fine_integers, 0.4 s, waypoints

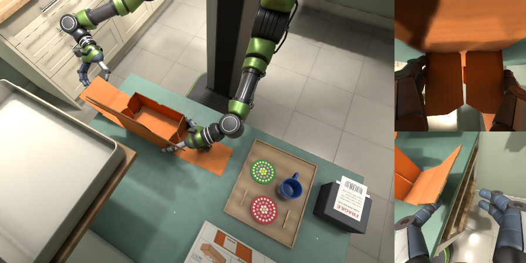R 521 -353 69, 71 34 -61, 36 -93 -10, 69, tips 0 -44 143, 12 42 144, -12 42 144. L 550 65 34, 0 -83 -56, 99 -8 11, 126, tips 0 86 139, 12 -66 147, -12 -63 149. Base. Camera 765 316 753, -33 -23 -91, -48 88 -5
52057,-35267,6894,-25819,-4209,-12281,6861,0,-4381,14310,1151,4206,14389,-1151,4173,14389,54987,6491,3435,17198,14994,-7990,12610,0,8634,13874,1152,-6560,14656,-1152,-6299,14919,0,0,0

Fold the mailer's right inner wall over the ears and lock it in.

52359,-30129,12796,-24386,-3298,-10352,6773,0,-4351,14323,1152,4201,14407,-1151,4081,14326,54869,6439,3035,17363,14973,-8008,11804,0,5344,15069,1152,-1835,14467,-1151,-3777,15258,2,5,-1
